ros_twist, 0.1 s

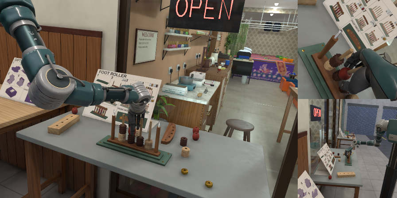R 73 -602 91, 1 -4 -100, 96 -26 2, 39, tips 15 19 125, 22 73 126, 4 73 125, -12 68 122, -27 71 110. Base. Camera -784 -303 504, 88 -38 -28, -37 -93 9

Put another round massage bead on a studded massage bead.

twist: {linear: {x: 0.000, y: 0.000, z: 0.000}, angular: {x: 0.00, y: 0.00, z: 0.00}}
gripper: {position: 0.061}
thumb: {thumb_x: 0.000, thumb_y: 0.000, thumb_z: 0.000}
index: {index_x: -0.001, index_y: 0.011, index_z: 0.000}
middle: {middle_x: 0.000, middle_y: 0.018, middle_z: 0.000}
ring: {ring_x: 0.000, ring_y: 0.000, ring_z: 0.000}
little: {little_x: 0.000, little_y: 0.000, little_z: 0.000}
cmd_vel: {linear: {x: 0.000, y: 0.000}, angular: {z: 0.00}}
